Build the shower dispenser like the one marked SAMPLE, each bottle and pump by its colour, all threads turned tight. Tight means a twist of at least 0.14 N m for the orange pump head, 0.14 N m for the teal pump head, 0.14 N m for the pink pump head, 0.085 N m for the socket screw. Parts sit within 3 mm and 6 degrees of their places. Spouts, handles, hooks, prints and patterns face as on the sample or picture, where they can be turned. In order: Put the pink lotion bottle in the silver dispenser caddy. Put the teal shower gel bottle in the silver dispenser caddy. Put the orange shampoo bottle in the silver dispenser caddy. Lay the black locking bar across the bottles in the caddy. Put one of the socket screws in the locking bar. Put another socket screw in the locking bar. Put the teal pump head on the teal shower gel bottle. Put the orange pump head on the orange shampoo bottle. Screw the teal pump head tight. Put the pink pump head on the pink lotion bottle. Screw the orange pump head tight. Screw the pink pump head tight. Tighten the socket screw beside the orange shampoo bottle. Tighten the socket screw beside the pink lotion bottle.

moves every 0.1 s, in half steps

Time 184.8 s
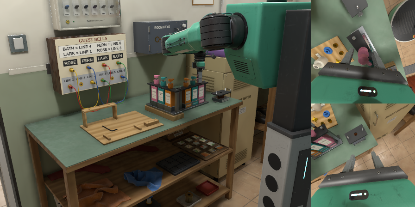C519 R627603662481584550593500536052e730553624 L567611676499600499508499400058e519542597

L499498497502384501500
L499498497502386501500
L499496497500386500500
L499496497500384500500e508516498
L499498497500384500500
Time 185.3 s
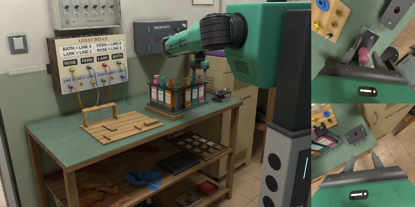C519 R627603662481584550593500536052e730553624 L567610677499600500590501456058e519544597

L499500497500384500500
L499498497500384500500
L499496497500384500500
L498498496499386502500
L498498496499386502500
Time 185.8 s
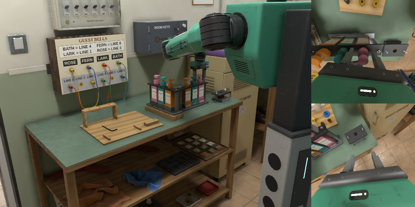C519 R627603662481584550593500536052e730553624 L567610677499600500583501556058e519547596

L499498497500386500500
L499498497502384501500
L499498497500384500500
L499498497500386500500
L498498496500396500500e511520498
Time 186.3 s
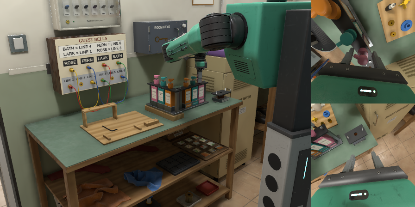C519 R627603662481584550593500536052e730553624 L567610677499600500493500600058e520550596

L499498497500414500500
L499498497500442500469
L499498497500472500500
hold
hold
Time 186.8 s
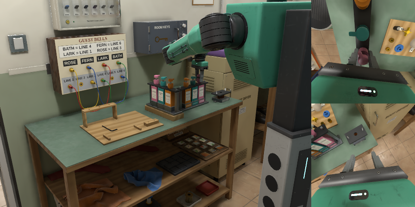C519 R627603662481584550593500536052e730553624 L567610677499600500450500587032e521553595

hold
hold
L498498496500516500495
L498498496500542500500
L499498497500572500500
L499498497500596500500
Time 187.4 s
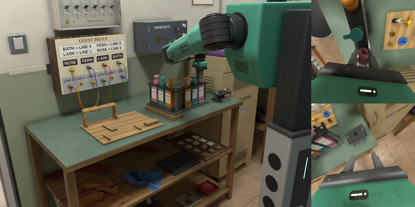C519 R627603662481584550593500536052e730553624 L567611677499600500476500597031e520552595

L499498497500612500500
L498498496500616500500
L498498496500618500500
L498498496500618500500
L498498496500618500500
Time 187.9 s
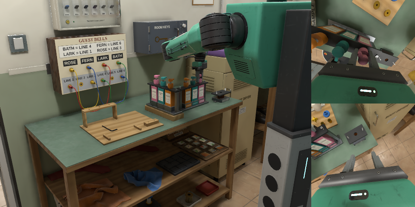C519 R627603662481584550593500536052e730553624 L567611677499600500571500570031e519548596

L498498496500618500500
L498498496500616500500
L498498496500616500500
L498498496502616501500
L498498496502616501500
